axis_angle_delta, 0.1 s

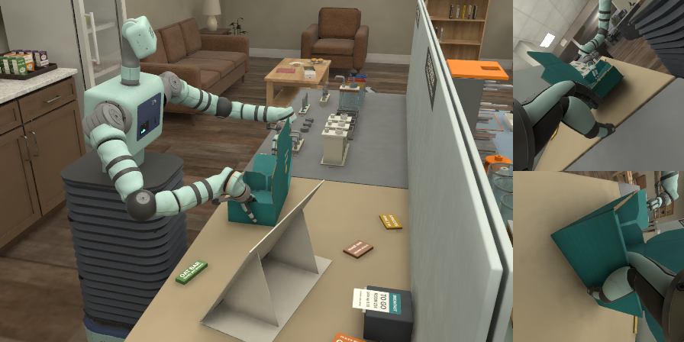R 528 -113 20, 41 -10 -91, 5 100 -9, 9, tips 12 29 103, 18 49 104, 3 52 104. L 500 329 70, 1 -37 -93, -2 93 -37, 41, tips 12 -13 104, 18 -66 105, 3 -66 105. Base. Camera 909 -1549 878, -23 88 -41, 97 25 -1

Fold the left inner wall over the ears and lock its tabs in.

right position: 0.1 -0.1 -0.9; rotation: 0.16 -0.97 0.16 0.8; gripper: 0.5; thumb: 0.1 0.3 -0.1; index: 0.0 0.0 0.0; middle: 0.0 0.0 0.0
left position: 0.2 -2.6 -0.9; rotation: -0.92 -0.39 0.07 1.2; gripper: 4.7; thumb: 0.0 0.4 0.0; index: 0.0 -0.3 0.0; middle: 0.0 -0.3 0.0
base: 0.0 0.0 0.0
